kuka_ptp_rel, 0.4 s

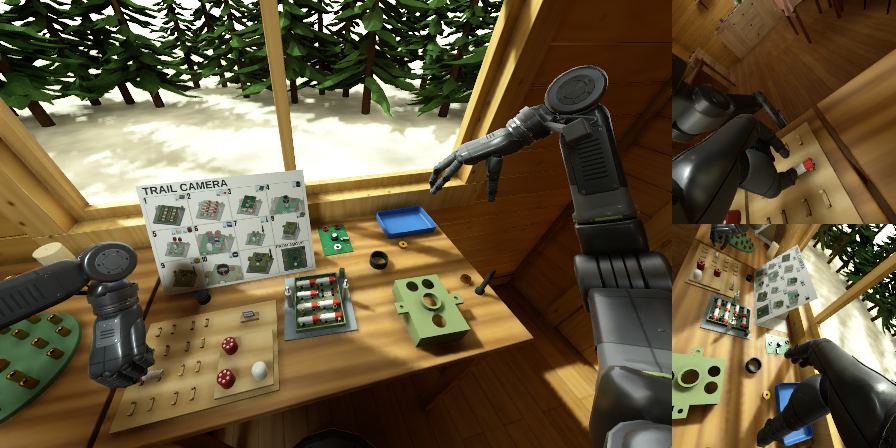R joints 65 55 -16 83 91 -110 -38, 460 -390 288, 0 0 -100, 50 87 0, 96, tips 15 -12 123, 21 106 124, 4 106 125, -13 107 122, -28 104 102. L joints 85 59 -97 100 110 -104 -136, 335 319 55, 0 -1 -100, 100 3 0, 7, tips 15 -31 124, 15 -63 125, 7 -43 74, -10 -40 66, -22 -38 59. Torso joints 293. Base. Camera 96 -19 565, 74 -17 -65, -22 -98 1

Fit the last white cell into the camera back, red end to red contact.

L: PTP_REL {A1 -0.82, A2 -0.25, A3 -0.21, A4 -0.39, A5 -0.91, A6 0.47, A7 -0.94}
L: GRIP(6.8)
